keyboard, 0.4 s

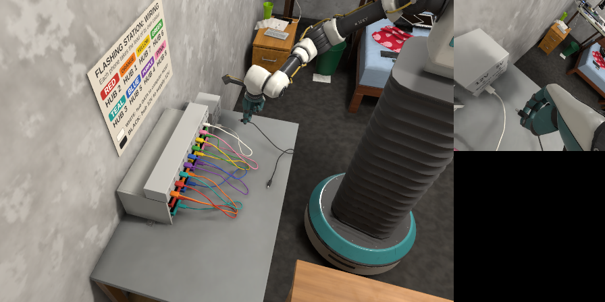R 74 883 915, -13 94 -33, 15 34 93, 5, tips 17 33 125, 22 55 125, 4 50 121, -10 40 66, -21 39 59. Base. Camera 1768, 0 76 65, 100 0 0

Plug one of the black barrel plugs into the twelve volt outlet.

> a45 f6 w14 k2 e1 l2 x5
